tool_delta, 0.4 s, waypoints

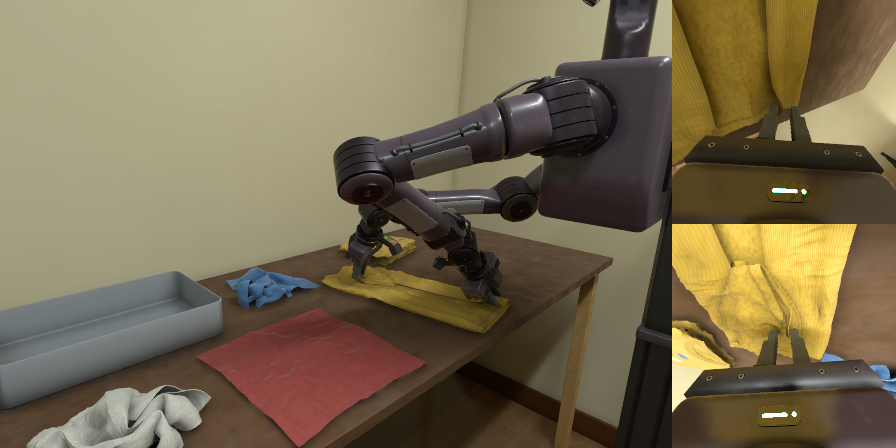R 72 429 1145, -14 92 38, -58 23 -78, 18. L 399 432 1002, 56 72 40, 44 -67 59, 18. Base. Camera 1271, 0 25 97, 100 -2 0

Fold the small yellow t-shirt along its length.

R503484439475500509500 L496517454500500500500
